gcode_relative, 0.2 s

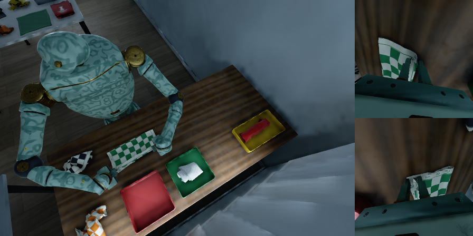R 485 -155 21, -34 14 -93, -94 -11 33, 20. L 470 133 26, -34 -15 -93, 94 1 -34, 20. Base. Camera 763 118 1005, -37 21 -91, 50 87 0

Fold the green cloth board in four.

T1 G91 G1 X6.6 Y-0.3 Z0.5 A0.2 B-0.8 C0.0 S19.8
T2 G91 G1 X6.7 Y-0.2 Z0.5 A-0.3 B-0.7 C0.0 S20.0
